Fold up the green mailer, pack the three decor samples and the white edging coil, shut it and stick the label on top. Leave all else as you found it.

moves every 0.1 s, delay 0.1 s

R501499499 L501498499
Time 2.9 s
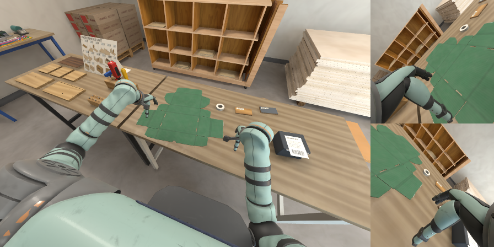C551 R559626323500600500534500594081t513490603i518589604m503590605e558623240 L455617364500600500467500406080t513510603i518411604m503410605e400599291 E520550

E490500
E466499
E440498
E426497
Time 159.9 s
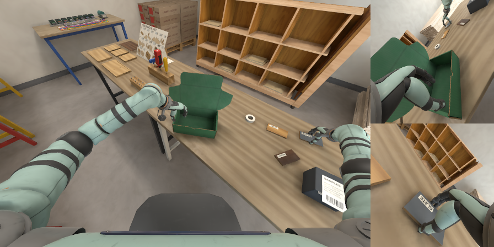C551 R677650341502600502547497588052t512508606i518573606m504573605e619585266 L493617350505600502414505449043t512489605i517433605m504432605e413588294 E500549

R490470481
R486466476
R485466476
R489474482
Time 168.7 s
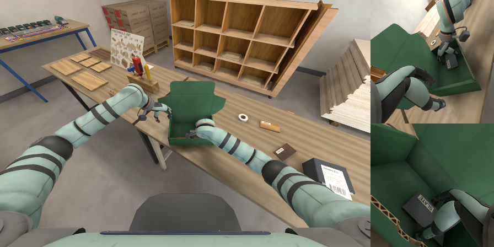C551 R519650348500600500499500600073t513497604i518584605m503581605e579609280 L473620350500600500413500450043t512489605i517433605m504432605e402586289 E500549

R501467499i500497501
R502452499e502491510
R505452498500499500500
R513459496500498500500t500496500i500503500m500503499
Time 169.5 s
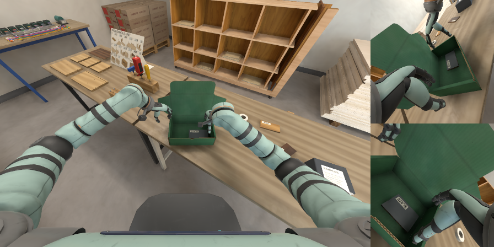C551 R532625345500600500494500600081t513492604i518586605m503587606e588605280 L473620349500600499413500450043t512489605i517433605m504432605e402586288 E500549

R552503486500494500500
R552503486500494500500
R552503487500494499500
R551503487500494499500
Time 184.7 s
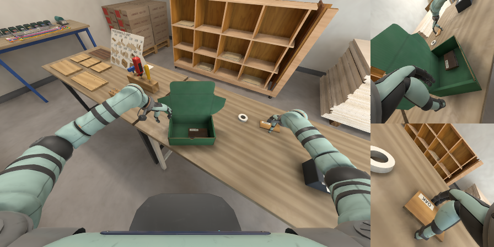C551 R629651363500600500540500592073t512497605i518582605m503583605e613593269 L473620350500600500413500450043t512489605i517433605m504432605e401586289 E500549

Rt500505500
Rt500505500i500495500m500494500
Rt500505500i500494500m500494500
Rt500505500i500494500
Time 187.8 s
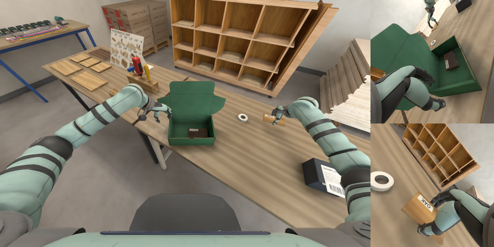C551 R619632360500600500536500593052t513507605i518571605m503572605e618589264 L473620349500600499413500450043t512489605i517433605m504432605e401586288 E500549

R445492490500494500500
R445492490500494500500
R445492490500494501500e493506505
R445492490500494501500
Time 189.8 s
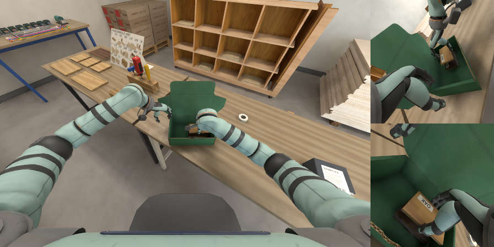C551 R518638348500600500499500600052t513507605i518571605m503572605e580605284 L473619349500600500413500450043t512489605i517433605m504432605e402586288 E500549

R502519498t502528495i499481497m501490498
R501508499t500510500i499493500m500496500
Rt500499500i500501500m500501500
Rt500499500
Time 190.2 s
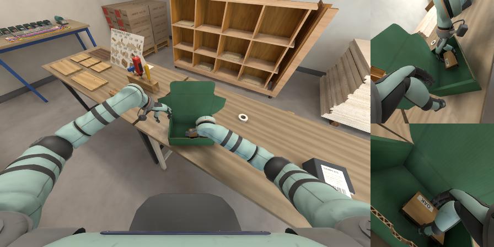C551 R519645348500600500499500600054t512505605i518571605m503572605e580607281 L473620349500600500413500450043t512489605i517433605m504432605e402586289 E500549

Rt500499500i501502500m500503500
Rt500499500i500502500m500503500
Rt500495499i500506500m500506500
Rt500490499i500510500m500510500
Rt500493500i500507500m500507500
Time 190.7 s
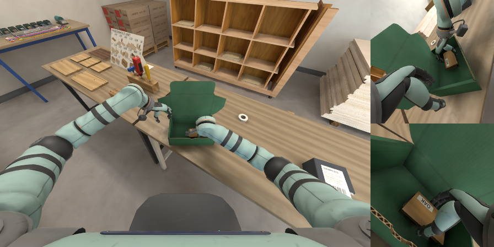C551 R519645348500600500499500600060t512503605i518575605m503576605e580607281 L473620349500600499413500450043t512489605i517433605m504432605e402586288 E500549

Rm500503500
Rt500501500i499500500
Rm500499500
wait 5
R501499499
hold
hold
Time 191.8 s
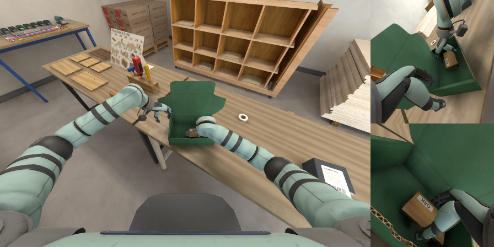C551 R519646348500600500499500600072t512497604i518582605m503582605e580607281 L473620349500600500413500450043t512489605i517433605m504432605e402586288 E500549

hold
R501476499
R502454499t500498500i500502500m500502500
R507453496500499500500t500494500i500505500m500506500e505490509
R514461493i500505500e512491505
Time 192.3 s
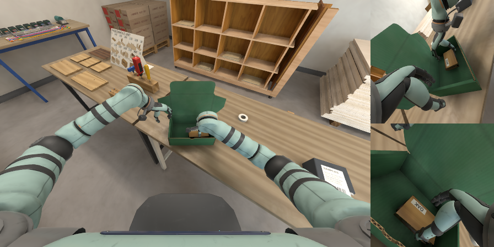C551 R519633348499600500499500600074t512496604i518583605m503583605e582605283 L473620349500600500413500450043t512489605i517433605m504432605e402586288 E500549

R527474489500498499500
R538486484500497499500i500501500
R544494483500497500500
R547499486499498500500
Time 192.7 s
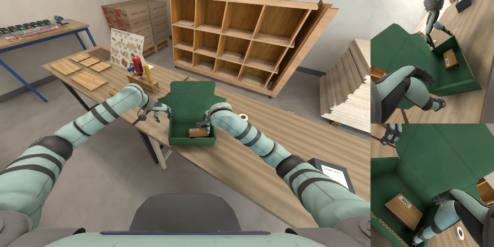C551 R532624343500600501495499600081t512491604i518587605m503588605e595603277 L473620349500600499413500450043t512489605i517433605m504432605e402586288 E500549

R546501494499497500500
R544502503500497500500
R542504514500497499500
R539505523500497499500
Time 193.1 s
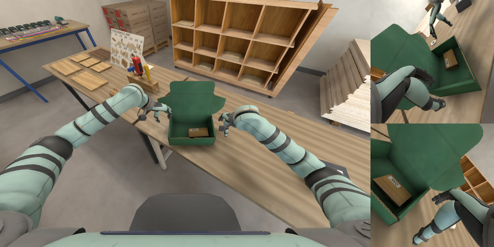C551 R550625341499600500492500600081t512491604i518587605m503588605e606599270 L473619350500600500413500450043t512489605i517433605m504432605e401586289 E500549

R538506530500497500500
R537506534500497500500
R537506535500498500500
R536506536501498500500
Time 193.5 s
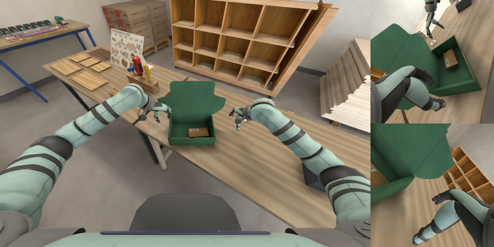C551 R569628356500600499486501599081t512491604i518587605m503588605e611593272 L473619350500600500413500450043t512489605i517433605m504432605e401586288 E500549

R536506536501497500500
R536506535501497499500
R536506535501497499500
R533506533501497499500
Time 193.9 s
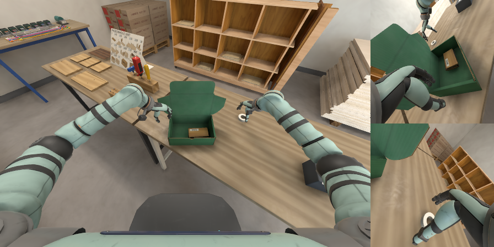C551 R584631371500600499482501598081t512491604i518587605m503588605e609589277 L473619349500600500413500450043t512489605i517433605m504432605e401586288 E500549

R520503520
hold
R499498499
R499498498500500500500
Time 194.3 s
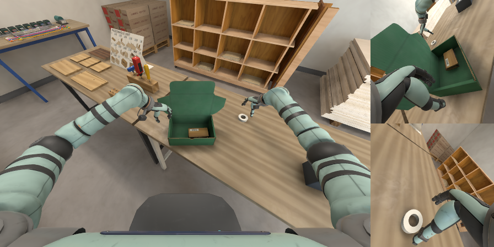C551 R593633380500600500480500598081t512491604i518587605m503588605e604586284 L473620349500600499413500450043t512489605i517433605m504432605e401586288 E500549

hold
hold
hold
hold
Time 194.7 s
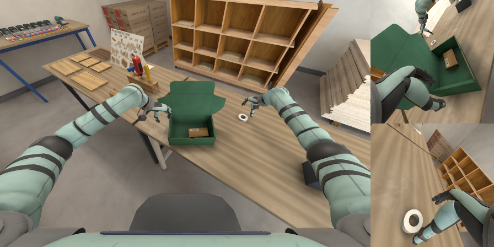C551 R593633380500600500480500598081t512491604i518587605m503588605e604586285 L473619349500600500413500450043t512489605i517433605m504432605e401586288 E500549

hold
R498498498
hold
hold
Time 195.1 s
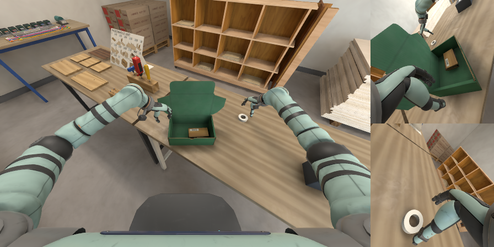C551 R593633380500600500480500598081t512491604i518587605m503588605e604586284 L473619349500600500413500450043t512489605i517433605m504432605e401586288 E500549

hold
R499516498
R499533496t500504501i500497501m500497500
R499531496t500506502m500499501
R499522498t500511502i500494501m500497500
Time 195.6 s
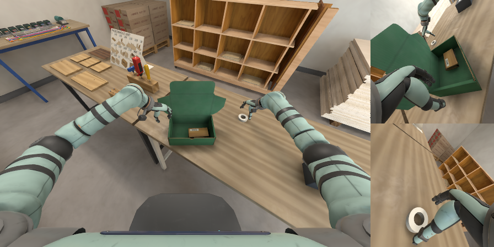C551 R593641379500600500480500598081t512492604i518587605m503587605e602589284 L473619349500600500413500450043t512489605i517433605m504432605e401586288 E500549

R499517499t500501500i500499500m501500500
R499513499t500505501i500499500m500498500
R500506499t501510501i500496501m500496500
R499501499t500498500i500499500m500499500
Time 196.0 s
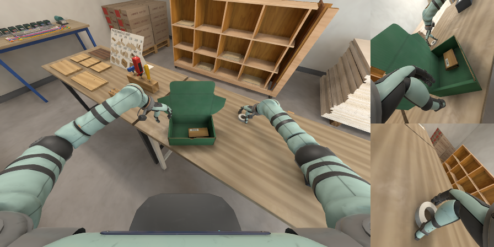C551 R593650379500600500480500598074t512498605i518583606m504585605e599592285 L473619349500600500413500450043t512489605i517433605m504432605e401586288 E500549

Rt500502500i500496500m500498500
Rt500507500i500493500m500496500
R500499498t501513501i500491501m500495500
R500497498t501512500m500494500
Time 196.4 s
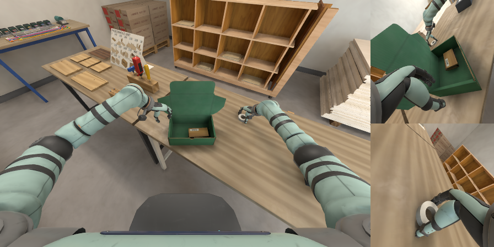C551 R592651379500600500480500598066t512502606i518578606m503583605e598592285 L473619349500600500413500450043t512489605i517433605m504432605e401586288 E500549

R500487499t501510499i500494500m500496500
R499473499t500507499m500497500
R499460499i500493499m500497500
R500455498t500507499i500492499m500496500
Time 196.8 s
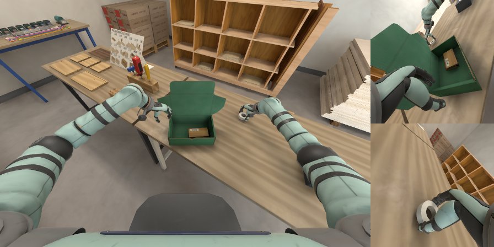C551 R592645379500600500480500598052t513511606i518573607m503577605e601591284 L473620349500600499413500450043t512489605i517433605m504432605e401586288 E500549

R500470498t501508499i500491499m500496500
R499488499t501510498m500496499
Rt501511498i499490499m500495499
Rt501513498i499489499m500494500
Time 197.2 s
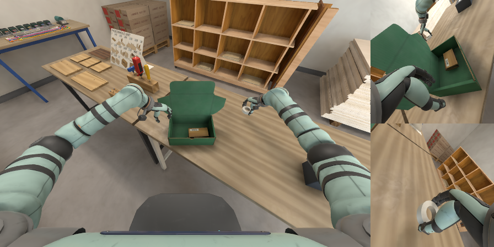C551 R592633379500600500480500598050t513510605i518572606m503573605e605587284 L473619349500600500413500450043t512489605i517433605m504432605e401586289 E500549

R500499499t501515498i499487499m500494500
Rt502516498m500494500
R493495489500499500500 L497498498
R480489471500497500500 L493498499
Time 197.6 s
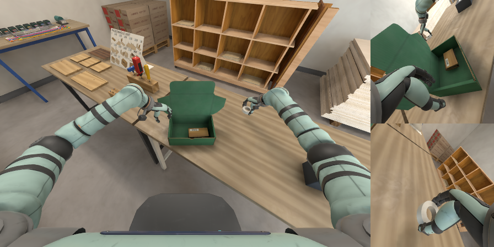C551 R592633379500600500480500598049t513510605i517571606m503571605e605587284 L473619349500600500413500450043t512489605i517433605m504432605e401586288 E500549

R472485459500495500500 L491498499
R470485456500494500500 L490498498
R468486459500494500500 L490499498
R465487464499494501500 L490499499
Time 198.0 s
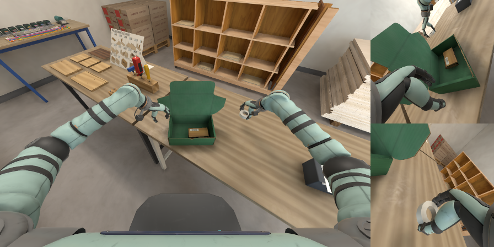C551 R580628362501600501473499596049t514510605i517571606m503571605e615589271 L469619349500600500413500450043t512489605i517433605m504432605e398585287 E500549

R462489470499494501500 L491499500
R459492475499494500500 L492499500
R455493481499494500500t500517498 L492499499
R452494488500494501500 L493498499
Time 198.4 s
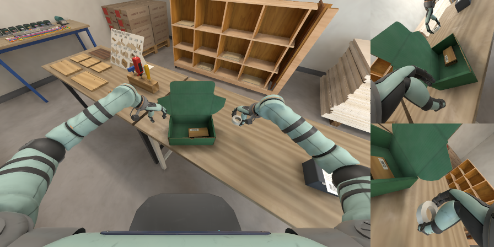C551 R566624351501600500465500594049t514510605i517571606m503571605e615590269 L466619350500600499413500450043t512489605i517433605m504432605e397585286 E500549

R449496493500494501500 L494498499
R448497497500494500500 L495499499
R447498499500494500500 L495499499
R447498500500494500500 L494499499
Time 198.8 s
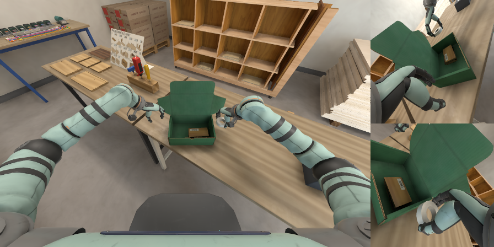C551 R541623348501600500456500590049t513510605i517571606m503571605e603594279 L463619350500600500413500450043t512489605i517433605m504432605e395584285 E500549

R447498500500495501500 L495498498
R447498499500495501500 L495498498
R447498499500494500500e460506518 L495498499
R447498499500494500500 L495498499
